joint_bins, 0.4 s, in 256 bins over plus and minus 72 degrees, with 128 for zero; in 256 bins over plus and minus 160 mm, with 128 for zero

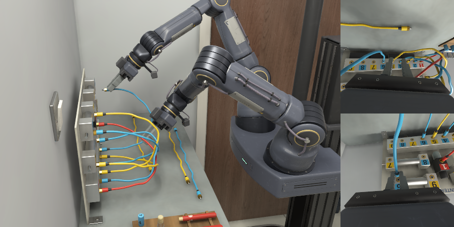R joints 0 25 12 95 118 -29 -131, 626 -191 265, 71 0 -71, 0 100 0, 11. L joints -20 62 33 99 -104 79 115, 518 -38 116, 70 27 -66, -23 96 15, 23. Torso joints 505. Base. Camera 617 1055 727, -15 -89 -42, -99 17 0

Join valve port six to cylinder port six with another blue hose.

129 131 130 121 131 125 123 1 128 128 128 128 128 128 128 54 128 128 128 128
